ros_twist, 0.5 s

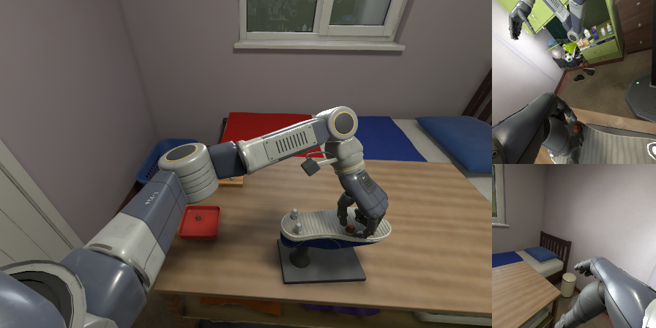R 302 -502 373, 61 8 -79, 60 -70 39, 96, tips 15 -12 123, 21 106 124, 4 106 125, -13 107 122, -28 104 102. L 494 -76 194, 0 -1 -100, 49 87 -1, 13, tips 15 -27 124, 15 -67 125, 6 -43 74, -10 -40 66, -21 -39 59. Base. Head 22 39. Camera 113 29 636, 72 29 -63, 37 -93 0

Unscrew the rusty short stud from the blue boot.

right_twist: {linear: {x: 0.000, y: 0.001, z: 0.000}, angular: {x: 0.00, y: 0.00, z: 0.00}}
right_gripper: {position: 0.096}
right_thumb: {thumb_x: 0.000, thumb_y: 0.000, thumb_z: 0.000}
right_index: {index_x: 0.000, index_y: 0.000, index_z: 0.000}
right_middle: {middle_x: 0.000, middle_y: 0.000, middle_z: 0.000}
right_ring: {ring_x: 0.000, ring_y: 0.000, ring_z: 0.000}
right_little: {little_x: 0.000, little_y: 0.000, little_z: 0.000}
left_twist: {linear: {x: 0.000, y: 0.000, z: 0.000}, angular: {x: 0.00, y: 0.00, z: 0.00}}
left_gripper: {position: 0.005}
left_thumb: {thumb_x: 0.000, thumb_y: -0.008, thumb_z: 0.000}
left_index: {index_x: 0.001, index_y: 0.014, index_z: 0.000}
left_middle: {middle_x: 0.000, middle_y: 0.000, middle_z: 0.000}
left_ring: {ring_x: 0.000, ring_y: 0.000, ring_z: 0.000}
left_little: {little_x: 0.000, little_y: 0.000, little_z: 0.000}
cmd_vel: {linear: {x: 0.000, y: 0.000}, angular: {z: 0.000}}
head: {pan: 0.00, tilt: 0.00}
